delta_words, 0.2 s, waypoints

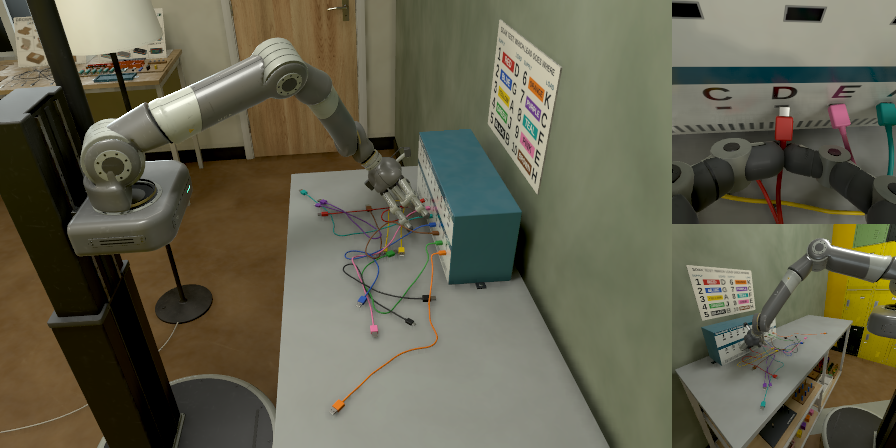R 191 831 1336, 67 73 -11, -8 -7 -99, 0, tips 0 -12 159, 30 109 168, 0 8 162, -30 111 168. Base. Camera 893, -3 55 83, 100 5 0

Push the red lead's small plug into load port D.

R right 2 down 4 away 2 open 1t500504498i500500500m500494496r500500500 B500500500
